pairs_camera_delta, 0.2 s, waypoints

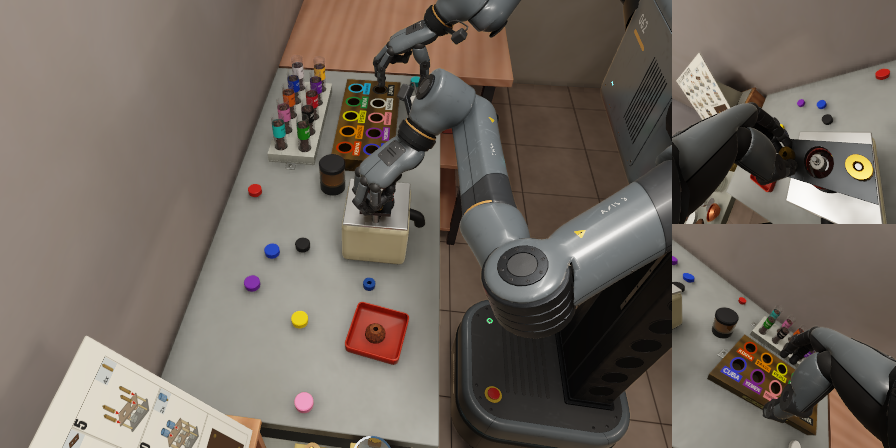R 148 -323 1116, 1 65 76, -99 -12 11, 73, tips 17 2 123, 28 91 125, 6 91 125, -13 40 67. L 73 -45 908, 2 64 77, 86 -40 32, 19, tips 17 -28 123, 25 -63 125, 6 -65 125, -13 -40 66. Base. Camera 1642, -2 -65 -76

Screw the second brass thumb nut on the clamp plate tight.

R: position x=+0 y=+0 z=+0 grip=+1 thumb thumb_x=+0 thumb_y=+0 thumb_z=+0 index index_x=+0 index_y=+1 index_z=+0 middle middle_x=+0 middle_y=+1 middle_z=+0 ring ring_x=+0 ring_y=+0 ring_z=+0 | L: position x=+0 y=+1 z=+1 rotation rx=-0.3 ry=+1.9 rz=+1.6 grip=-17 thumb thumb_x=+0 thumb_y=-13 thumb_z=-2 index index_x=+0 index_y=+2 index_z=-1 middle middle_x=+0 middle_y=+6 middle_z=-2 ring ring_x=+0 ring_y=+0 ring_z=-3 | base forward=+0 left=+0 turn_left=+0.0
